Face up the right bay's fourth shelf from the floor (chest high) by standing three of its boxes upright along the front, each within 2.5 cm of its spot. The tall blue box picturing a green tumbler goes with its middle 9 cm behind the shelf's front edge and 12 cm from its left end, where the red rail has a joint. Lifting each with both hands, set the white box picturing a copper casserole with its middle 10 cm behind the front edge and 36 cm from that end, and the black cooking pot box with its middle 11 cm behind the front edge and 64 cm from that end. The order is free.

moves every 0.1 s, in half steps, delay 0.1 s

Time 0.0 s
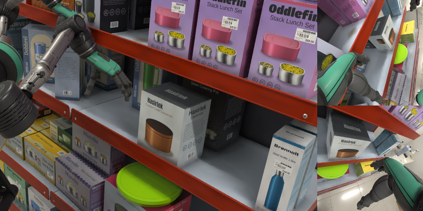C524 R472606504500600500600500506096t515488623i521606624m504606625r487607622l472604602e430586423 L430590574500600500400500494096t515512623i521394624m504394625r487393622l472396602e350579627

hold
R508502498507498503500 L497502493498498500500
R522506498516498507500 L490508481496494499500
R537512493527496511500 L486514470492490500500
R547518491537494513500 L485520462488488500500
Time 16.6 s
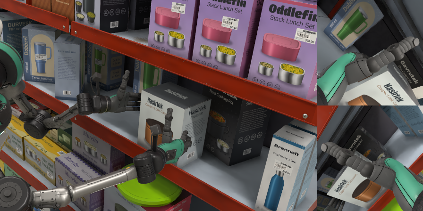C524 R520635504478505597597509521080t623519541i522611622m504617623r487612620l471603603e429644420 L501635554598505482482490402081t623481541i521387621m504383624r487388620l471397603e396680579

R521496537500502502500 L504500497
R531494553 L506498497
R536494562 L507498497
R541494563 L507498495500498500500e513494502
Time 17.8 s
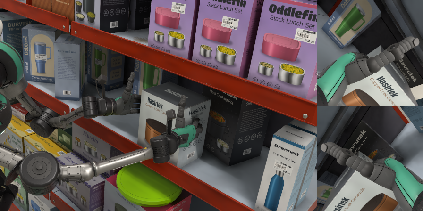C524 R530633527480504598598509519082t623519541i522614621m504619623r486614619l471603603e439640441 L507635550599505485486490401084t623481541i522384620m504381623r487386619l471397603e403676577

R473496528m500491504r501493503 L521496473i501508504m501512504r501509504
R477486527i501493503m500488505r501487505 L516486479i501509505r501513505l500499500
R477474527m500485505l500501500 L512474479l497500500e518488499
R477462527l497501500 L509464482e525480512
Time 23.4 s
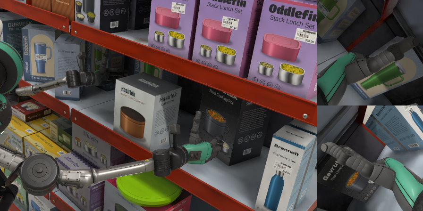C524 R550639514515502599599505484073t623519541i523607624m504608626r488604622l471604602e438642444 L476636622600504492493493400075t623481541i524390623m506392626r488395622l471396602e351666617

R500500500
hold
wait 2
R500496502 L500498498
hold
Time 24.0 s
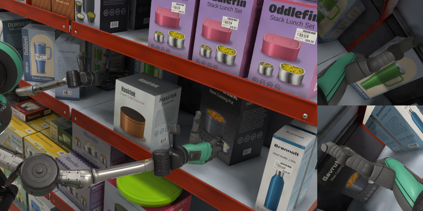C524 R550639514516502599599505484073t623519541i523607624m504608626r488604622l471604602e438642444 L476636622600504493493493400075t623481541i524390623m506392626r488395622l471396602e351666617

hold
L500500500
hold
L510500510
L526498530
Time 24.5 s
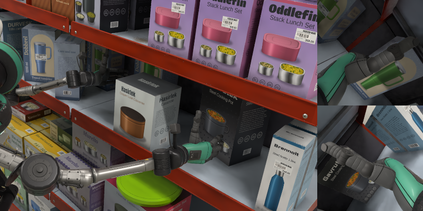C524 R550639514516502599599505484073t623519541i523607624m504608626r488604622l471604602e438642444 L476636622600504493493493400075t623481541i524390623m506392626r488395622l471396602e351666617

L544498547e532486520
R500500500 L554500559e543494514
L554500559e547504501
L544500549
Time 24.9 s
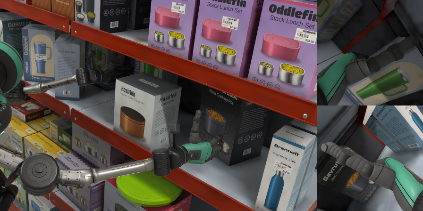C524 R550639514516502599599505484073t623519541i523607624m504608626r488604622l471604602e438642444 L487636634600504493493493400075t623481541i524390623m506392626r488395622l471396602e360665619

L533498524
L527500493
L523498469502496500500
L518500454500492500500
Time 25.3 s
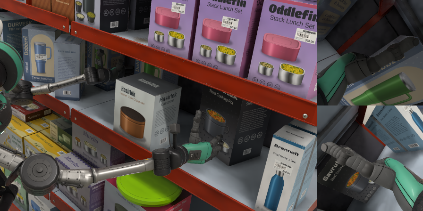C524 R550639514516502599599505484073t623519541i523607624m504608626r488604622l471604602e438642444 L493636636600504493493494400076t623481541i524390623m506390625r488394622l471396602e365665619

L514500446500492500500e535518481
L514498444500492500500e535516481
L514500444500492500500e538516476
L514498446500492500500r500501500
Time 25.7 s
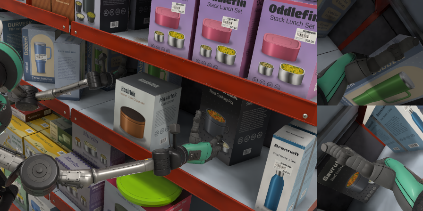C524 R550639514516502599599505484074t623519541i523607624m504608626r488604622l471604602e438642444 L496636625600504501501494400076t623481541i524390623m506390625r488394622l471396602e375669614

L514498448500492500500
L513498451500494500500
L504500469500496500500
L489500496
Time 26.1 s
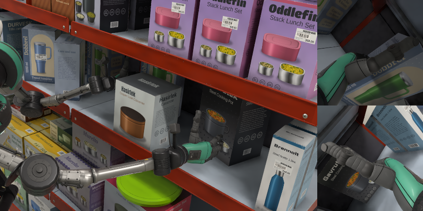C524 R550639514516502599599505484074t623519541i523607624m504608626r488604622l471604602e438642444 L498636616600504507507494400076t623481541i524390623m505389625r488395622l471396602e381673608

L481500516502506498500e469492520
L483502526502516498500e452482536
L485504529504524497500
L486502531506528497500
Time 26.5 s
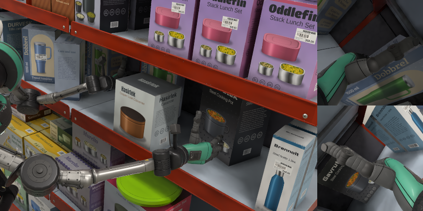C524 R550639514516502599599505484074t623519541i523607624m504608626r488604622l471604602e438642444 L495636620600503497497495400075t623481541i524390623m506392626r488395622l471396602e372670614

L487502529506528497500
L489502527504528497500
L490502524504524497500
L492500522504520497500e466468525
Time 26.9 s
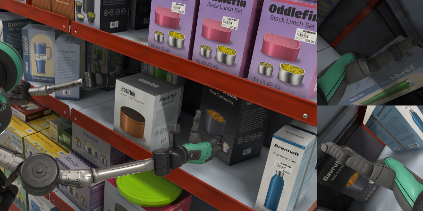C524 R550639514516502599599505484074t623519541i523607624m504608626r488604622l471604602e438642444 L492637625597501477477499403075t623481541i524390623m506392626r488395622l471396602e361663621

L494500513502514498500
hold
L498500502500500500500
L500500500l501500500
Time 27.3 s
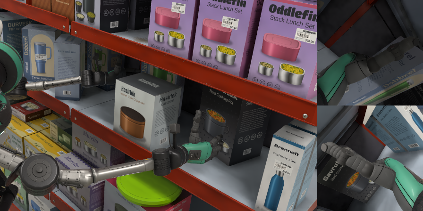C524 R550639514516502599599505484074t623519541i523607624m504608626r488604622l471604602e438642444 L491637626596500471471500404075t623481541i524390623m506392626r488395622l471396602e358660623

hold
Lt499503504i499499500m500499500
Lt491519525i499493497m499496498r500498500
Lt473534544i498487491m499488492r500491496l501495497
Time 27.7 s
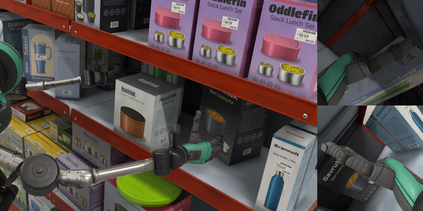C524 R550639514516502599599505484074t623519541i523607624m504608626r488604622l471604602e438642444 L492637626596501471471500404081t622486548i523390622m505391625r488394622l471396602e358661623

Lt448542553i498483488m499485489r500486492l500491493
Lt425536542i498486487m499485487r500478485l499484486
Lt417523523i499491491m499492492r500484488l499484485
Lt444510508m499492493l500489489
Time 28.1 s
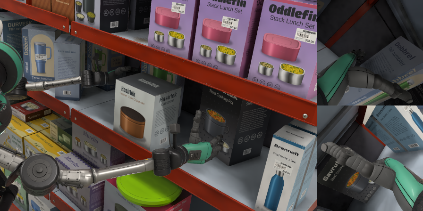C524 R550639514516502599599505484074t623519541i523608624m504608626r488604622l471604602e438642444 L492637626596501471471500404096t560531604i521373610m504375613r488376611l469384593e358661623

Lt471503500m500495496r500496496l500494494
hold
Lt496500498
L509498506t497500499r500499499
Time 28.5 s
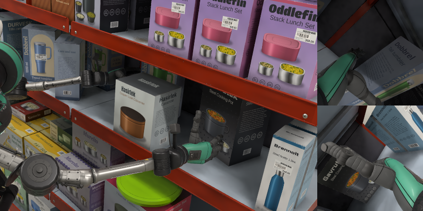C524 R550639514516502599599505484074t623519541i523608624m504608626r488604622l471604602e438642444 L491637626596501471471500404096t517536607i521371607m504369608r488370605l469376585e358661623

L528500517500502500500t498500499
L541498521500504500500
L547500513e541484512
L543498500e540490507
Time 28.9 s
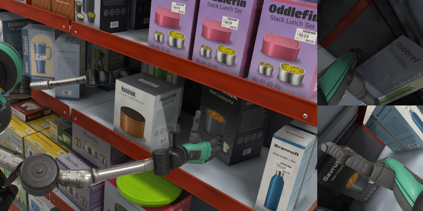C524 R550639514516502599599505484074t623519541i523608623m504608626r488604622l471604602e438642444 L499637630595501469469500405096t515536606i521371607m504369608r487369604l469376585e365658625

L535498489e534500497
L522498486e524504495
Le510502498
hold
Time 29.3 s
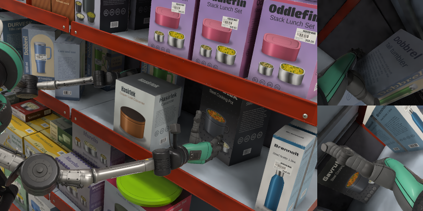C524 R550639514516502599599505484074t623519541i523608623m504608626r488604622l471604602e438642444 L504637628595501469469500405096t515536606i521371607m504369608r487369604l469376585e370658624

hold
hold
R500500500 L500500500t500495506i500505505m500506505r500506505l502505506
L500500498t500489509i500511509m500511509r500512509l502510511
L497500496t500491508i500512510m500512510r500512510l502511511
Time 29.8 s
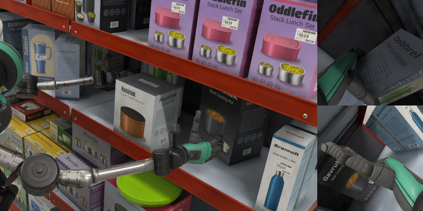C524 R550639514516502599599505484074t623519541i523608623m504608626r488604622l471604602e438642444 L504637628595501469469500405096t515534609i521373609m504372610r488372607l470378588e370659624

L497500494t500502498i500513509m500512509r500512509l501511510
L499500494t500506494i500500499m500512508r500511508l501511508
L498500490500502500500i500500499m500513507r500499499l500510507
Lm500509503l500509506
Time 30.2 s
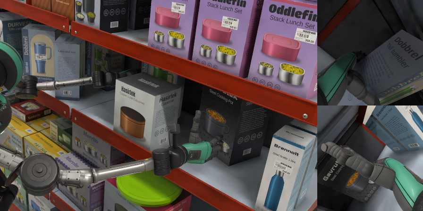C524 R550639514516502599599505484074t623519541i523608623m504608626r488604622l471604602e438642444 L503637627595501470470500405096t515535608i521381616m504386622r488385618l472393600e370659624

Lt500490507i500509505m500503499r500504501l500498499
Lt500480512i500516508m500505499r500504501
Ri500503499 L501498496t501472515i500520508m500508500
L500494498t501478510i500516505m500512502r500503501
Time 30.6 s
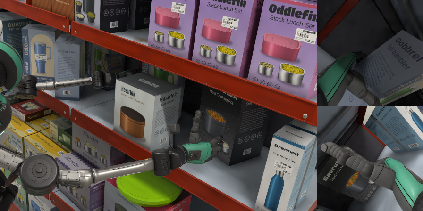C524 R550639514516502599599505484074t623519541i523608623m504608626r488604622l471604602e438642444 L503637626595501469469500405096t515526616i521387619m504389622r488386617l472393601e370659624

L497490494t500480506i500520506m500517503r500501501l500503502
L497486493t501481505i500519506m500517503l500504503
L494486491t501480505i500518506m500517503r500501501l500505503
L495488493
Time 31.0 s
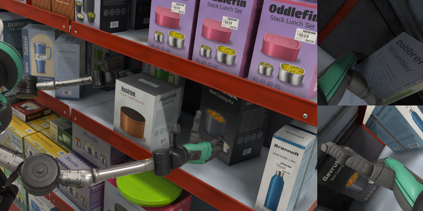C524 R551639514516502599599505484075t623519541i523611622m504608626r488604622l471604602e438642444 L503636625595501469469500405096t514518619i521392621m504393624r488387617l472396602e370659624

L495492497i499519505r500502501
Lt502482504i499521505m501518502r500502501
L498494500
Lt502484503m501519502r500502501
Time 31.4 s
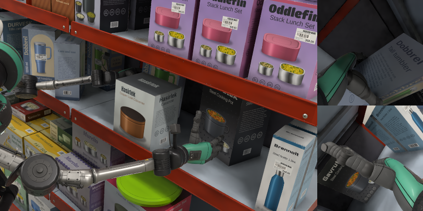C524 R550639514516502599599505484075t623519541i523611622m504608626r488604622l471604602e438642444 L503635625595501469469500405096t514517620i520390621m503392625r488390619l472397603e369659624

Ll499502501e504526481
Le512552457
L497498496e517562442
L499498494e522556437
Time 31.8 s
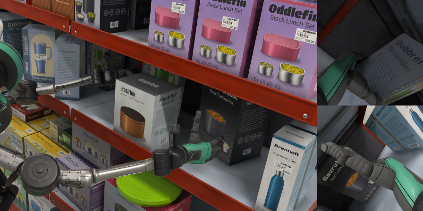C524 R550639514516502599599505484075t623519541i523611622m504608626r488604622l471604602e438642444 L502635625595501469469500405096t514517620i520390622m503393625r488390619l471398604e372667617

L499498494498502500500t501484504i500522505m501520502r500502501l500502501e526552434
Le530548431
L499498496e533544428
Rl501500501 L501498496t501484504m501520502r499503501l500502501e537536426
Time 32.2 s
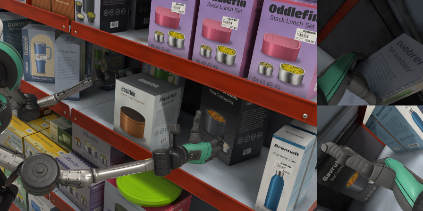C524 R550639514516502599599505484075t623519541i523611622m504608626r488604622l471604602e438642444 L502635625595501469469500405096t514518620i521391622m503393625r488391620l471399604e376675606

L501498494498502500500e538530423
Rl501500500 L501498494e542522421
L489498498r500504502l500502501e526516436
L469498506e494512471
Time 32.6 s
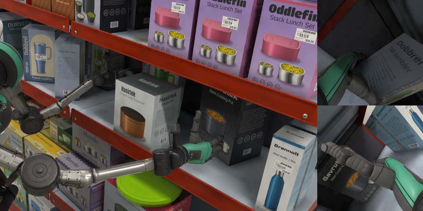C524 R551639514516502599599505484075t623519541i523611622m504608626r488604622l471603603e438642444 L502635625595501469469500405096t513518620i521391622m504393626r487391620l472399604e385682587

L445498519
L426496527498498500500t502483504i499520505r499506502
L416496530
L417496532
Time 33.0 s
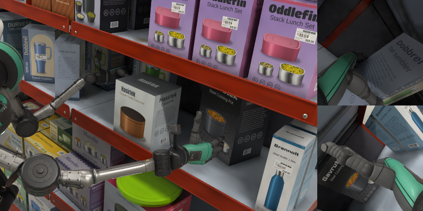C524 R551639514516502599599505484075t623519541i523611622m504608626r488604622l471603603e438642444 L488635630595501470470499405096t515518620i520391622m503394626r487392621l472400605e374684588

L420496528500502500500
L420498517500504500500i500521505m502520502r500506502l501498499e416494520
L419498503500506500500e409490513
L420496487500510500500t499484504r501507502e408486508
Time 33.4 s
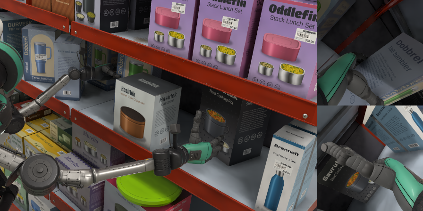C524 R551639514516502599599505484075t623519541i523611622m504608626r488604622l471603603e438642444 L471635634595501468468500405096t515518620i520391622m504394626r487393621l472399604e357683592

L423496472500516498500
L429496459498522498500
L434498454498526500500i499520505m501520501r500508502
L438498451500528500500
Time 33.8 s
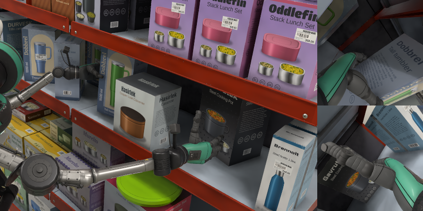C524 R550639514516502599599505484075t623519541i523611622m504608626r488604622l471603603e438642444 L456635626589501455455500411096t514519620i521392622m504394626r487393621l472399604e337678592

L445500458500528498500
L457502468500522498500m501519501r500509503
L472506479498514500500
L483512487498508500500
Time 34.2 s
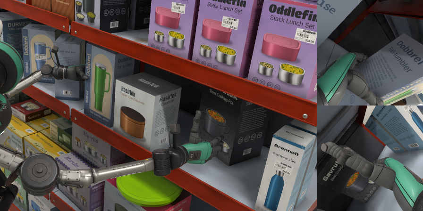C524 R550639514516502599599505484075t623519541i523611622m504608626r488604622l471603603e438642444 L447635618582501442442500418096t514519620i520392622m504394626r487393622l472399604e327673589

L493514493
hold
hold
hold
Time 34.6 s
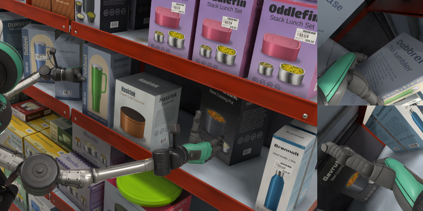C524 R550639514516502599599505484075t623519541i523611622m504608626r488604622l471603603e438642444 L446637618581500442442501419096t516519620i521391622m504394626r488393622l472399604e326674587

L500498500498500500500
hold
hold
hold
L500498500500500500500
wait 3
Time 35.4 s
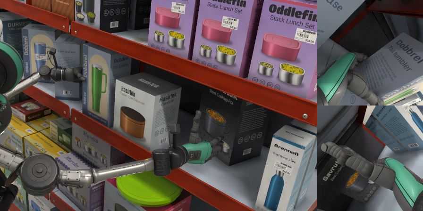C524 R550639514516502599599505484075t623519541i523611622m504608626r488604622l471603603e438642444 L446636618581500442442502419096t516519620i520391622m504394626r487393622l472399604e326674587

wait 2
Lt498482504m501518501
hold
L500500500500500500500t498483504i500517504m501515501r500507502
Lt497494502i500507502m500506501r500503501
Lt500501500i500499500m500499500r500499500
Lt500501499i500499499m500499499r500499499l500499499
Lt500501499i500499499m500499499r500499499l500498498
Lt500501499i500499499m500499499r500498499l500497498
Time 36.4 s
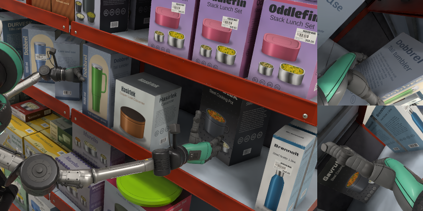C524 R550639514516502599599505484075t623519541i523611622m504608626r488604622l471603603e438642444 L446636618581500442442502419096t516522619i520388621m503392626r487391621l472399604e326674587

Lt499503498i500496498m500495497r500495497l500494496
Lt500509493i500490493m501490492r500487491l500488492
Lt499513487i500486489m501482486r501486490l499485489
Lt496512488m500482486r501486489l497485486
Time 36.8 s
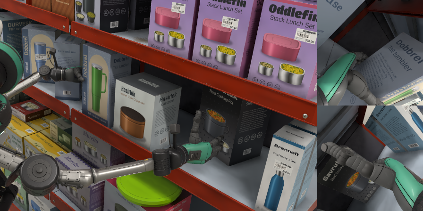C524 R550639514516502599599505484075t623519541i523611622m504608626r488604622l471603603e438642444 L446636618581500442442502419096t516528614i520382617m504385620r487383616l472389597e326674587

Lt499505494i501490492m500488490l497490490
Lt500502498r500493494
Lt502500500
L492502502500500502500l499497497
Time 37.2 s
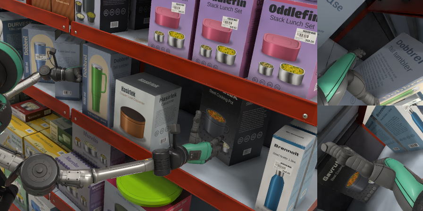C524 R550639514516502599599505484075t623519541i523611622m504608626r488604622l471603603e438642444 L446637618581500442442502419096t514536606i521371607m504370608r488371606l470377586e326674587

L483504505499502504500
L475504509
L474500511
L481498510
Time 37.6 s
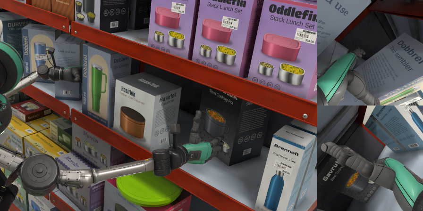C524 R550639514516502599599505484075t623519541i523611622m504608626r488604622l471603603e438642444 L442637619581501441441500419096t515536606i521370607m504370608r488369605l469375583e324673585

hold
hold
hold
L479500488497508505500
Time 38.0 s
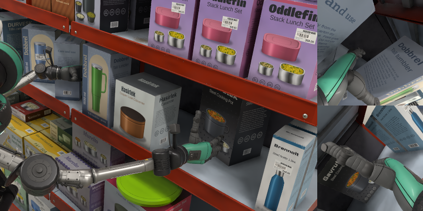C524 R550639514516502599599505484075t623519541i523611622m504608626r488604622l471603603e438642444 L440637620581501441441500419096t515536606i521370607m504370608r488369605l469375583e324673585

L457500476494518509500
L436502465492526514500
L427502459491530516500
L424508454491532516500
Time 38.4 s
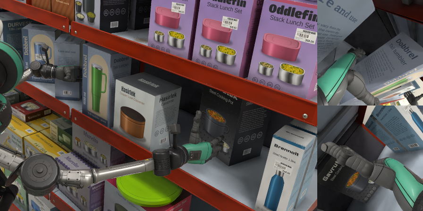C524 R550639514516502599599505484075t623519541i523611622m504608626r488604622l471603603e438642444 L430638614572504431431491428096t515536606i521370607m504370608r488369605l469375583e318670581

L425512451492536514500
L429514449494538513500
L436516445497538515500
L457520435496538513500
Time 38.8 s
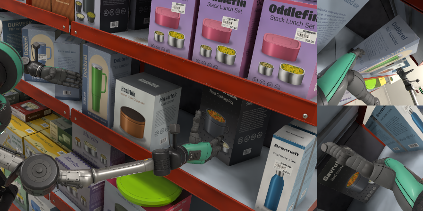C524 R550639514516502599599505484075t623519541i523611622m504608626r488604622l471603603e438642444 L416640605556507417419481444096t515536606i521370607m504370608r488369605l469375583e313667577

L481524424496538511500
L517526417496538511500e497490529
L547528418498534511500
L573522423502528510500
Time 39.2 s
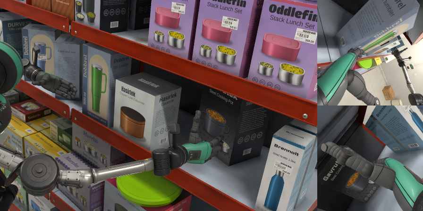C524 R550639514516502599599505484075t623519541i523611622m504608626r488604622l471603603e438642444 L413646587528508404409471471096t515536606i521370607m504370608r488369605l469375583e312664581

L584516427504520511500
L588512430504514511500
L588510430504510511500
L588504428504504509500
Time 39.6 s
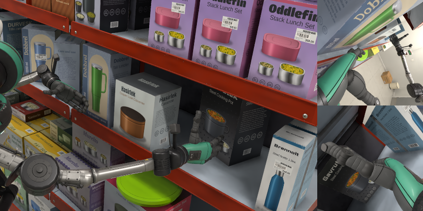C524 R550639514516502599599505484075t623519541i523611622m504608626r488604622l471603603e438642444 L429650571513510401408464485096t515536606i521370607m504370608r488369605l469375583e324665601

L586498426506496509500
L586496426506492509500
L586496426506490509500
L584492427505484507500
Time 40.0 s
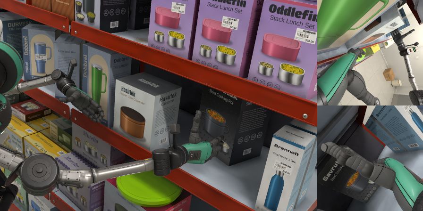C524 R550639514516502599599505484075t623519541i523611622m504608626r488604622l471603603e438642444 L447650555512514402410459484096t515536606i521370607m504370608r488369605l469375583e343662618

L581488425505476505500
L577486426503470504500e619516504
L575484426502468502500e622552458
L573482427504466499500e618570424
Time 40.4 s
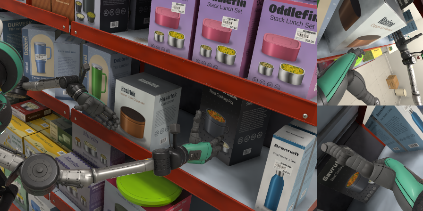C524 R550639514516502599599505484075t623519541i523611622m504608626r488604622l471603603e438642444 L464648540526517405416456469096t515536606i521370607m504370608r488369605l469375583e368664620

L570480428506464497500
L566480430506462497500
L562482433507460497500
L563482437507460495500
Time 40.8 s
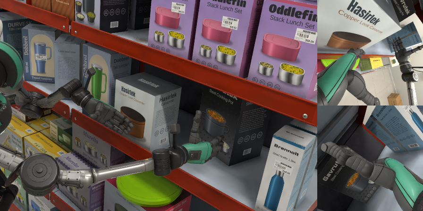C524 R550639514516502599599505484075t623519541i523611622m504608626r488604622l471603603e438642444 L479645526549520415426458448096t515536606i521370607m504370608r488369605l469375583e390675599

L564480441507462493500
L565482445509462492500
L565482449509462492500e578474418
L566484461511462492500e578458440
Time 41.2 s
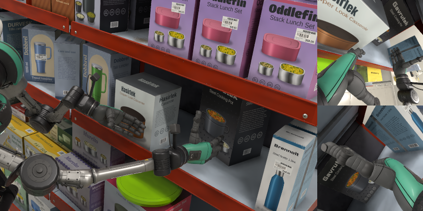C524 R550639514516502599599505484075t623519541i523611622m504608626r488604622l471603603e438642444 L492643516568522430439464429096t515536606i521370607m504370608r488369605l469375583e402676583

L566484475511462492500e566458442
L566486485511464492500e551462437
L564488492513464491500e541462439
L563490500515464491500e538460444
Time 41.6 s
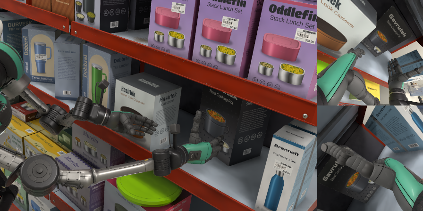C524 R550639514516502599599505484075t623519541i523611622m504608626r488604622l471603603e438642444 L507640510585522453459473413096t515536606i521370607m504370608r488369605l469375583e415668570

L562490506513466493500e542448455
L563492520513466493500e546438475
L564490537513464491500e548428485
L564492547513464493500e542426484
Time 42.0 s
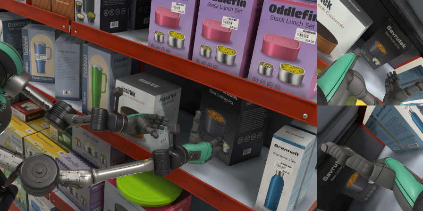C524 R550639514516502599599505484075t623519541i523611622m504608626r488604622l471603603e438642444 L521638513595520478481484403096t515536606i521370607m504370608r488369605l469375583e424657560

L565490553511466494500e535424479
L560490558509470496500e528426478
L551490562507476497500e522438486
L538492550506482499500e512450488
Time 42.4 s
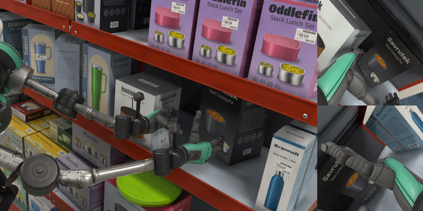C524 R550639514516502599599505484075t623519541i523611622m504608626r488604622l471603603e438642444 L535637524599516504505493400096t515536606i521370607m504370608r488369605l469375583e432641556

L527496535502488500500e509462484
L514496520500494500500
hold
hold
